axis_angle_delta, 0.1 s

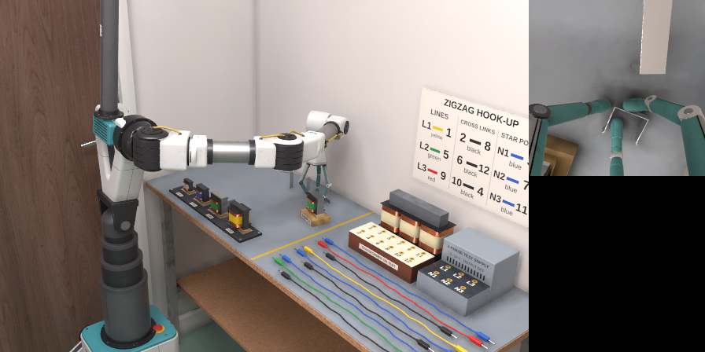R 682 -191 815, 0 0 -100, 95 -31 0, 19, tips 0 -16 200, 14 8 199, -14 8 199. Base. Camera -622 -1761 1837, 51 75 -42, 82 -57 0

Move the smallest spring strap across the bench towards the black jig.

position: -0.1 -0.2 0.0; rotation: -0.23 0.22 0.95 1.6; gripper: 1.9; thumb: 0.0 0.0 0.0; index: 0.0 0.0 0.0; middle: 0.0 0.0 0.0
